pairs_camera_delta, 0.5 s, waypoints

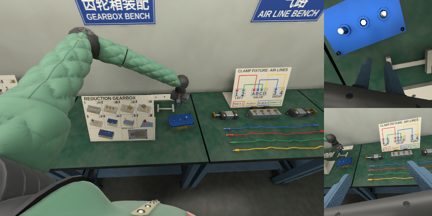R 656 67 230, -17 -29 94, 98 -15 13, 110. L 114 -10 915, 0 68 74, -91 -31 29, 24. Base. Head 16 47. Camera 1590, 0 -68 -74

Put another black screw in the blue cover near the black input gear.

R: position x=-1 y=-1 z=+0 rotation rx=+0.1 ry=+0.1 rz=-0.1 | L: position x=-58 y=-14 z=+10 rotation rx=+0.3 ry=-28.5 rz=-31.0 grip=+1 | base forward=+0 left=+0 turn_left=+0.0 | head pan=-0.1 tilt=+0.0
